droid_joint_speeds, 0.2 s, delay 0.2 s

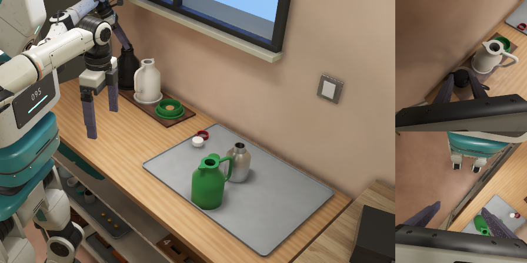R joints 136 17 -99 90 -47 95 -108, 371 -34 434, 0 0 -100, 0 100 0, 128. L joints 95 115 -81 31 -77 82 -64, 59 874 228, 44 17 -88, 36 -93 0, 44. Torso joints 394. Base. Camera 837 -930 1107, -18 80 -58, 97 25 5

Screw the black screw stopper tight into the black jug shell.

[0.00, -0.01, 0.00, -0.02, 0.00, 0.01, -0.01, 0.00, -0.21, 0.47, -0.22, 1.28, -0.46, -0.70, 2.24, 0.55, -0.003, 0.000, 0.000, 0.00]
